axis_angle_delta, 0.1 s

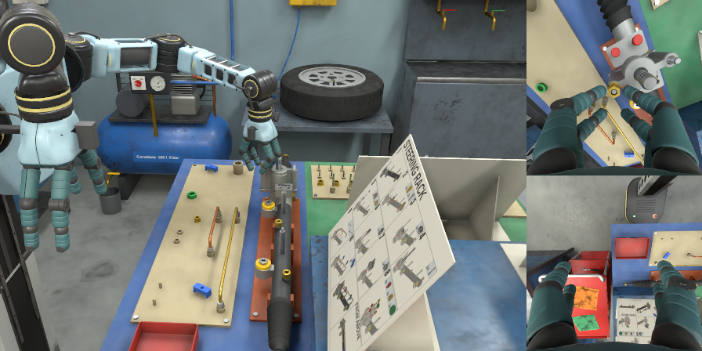R 309 -362 411, 0 0 -100, 0 100 0, 112, tips 19 -66 131, 19 66 131, -19 66 131, -19 -66 131. L 513 292 149, 0 0 -100, 88 -48 0, 21, tips 18 19 131, 19 -18 131, -19 -18 131, -19 18 131. Base. Camera 594 -893 757, -5 88 -47, 100 6 0

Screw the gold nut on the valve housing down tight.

right position: 0.0 0.0 0.0
left position: 0.0 0.0 0.0; rotation: 0.02 -0.04 1.00 1.2; gripper: 2.1; thumb: 0.0 0.0 0.0; index: 0.0 0.0 0.0; middle: 0.0 0.0 0.0; ring: 0.0 0.1 0.0
base: 0.0 0.0 0.0
